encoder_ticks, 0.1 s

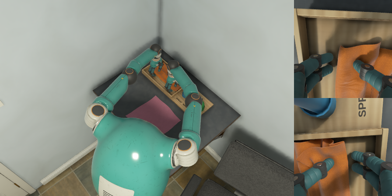R joints 100 14 -71 42 -104 83 75, 611 20 32, 6 -3 -100, -89 44 -7, 29, tips 0 -24 145, 12 22 146, -12 23 146. L joints 100 22 -75 15 -89 79 -13, 687 174 32, 3 -2 -100, 90 -44 4, 34, tips 0 26 146, 12 -25 147, -12 -25 147. Torso joints 433. Base. Camera -445 -296 1550, 50 24 -83, 41 -91 -2
3184,2207,1242,2526,869,2996,2903,29,0,-24,145,12,22,146,-12,23,146,3186,2299,1194,2215,1030,2948,1903,34,0,26,146,12,-25,147,-12,-25,147,433,0,0,2048

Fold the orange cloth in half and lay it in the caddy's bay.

3184,2206,1241,2527,868,2995,2906,22,0,-20,145,12,18,146,-12,19,146,3182,2313,1193,2245,1028,2946,1918,23,0,20,146,12,-20,147,-12,-20,147,433,0,0,2048
